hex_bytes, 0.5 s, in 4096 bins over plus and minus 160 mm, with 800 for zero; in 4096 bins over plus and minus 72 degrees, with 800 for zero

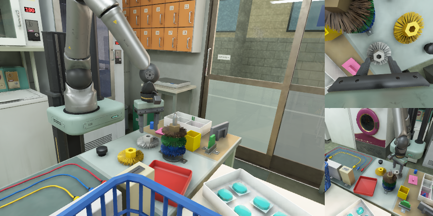R -43 327 725, 0 100 0, -89 0 -46, 52. Camera 399, 1 31 95, 100 -4 0

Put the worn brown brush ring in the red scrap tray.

9B97642E57FC7FE6B886B
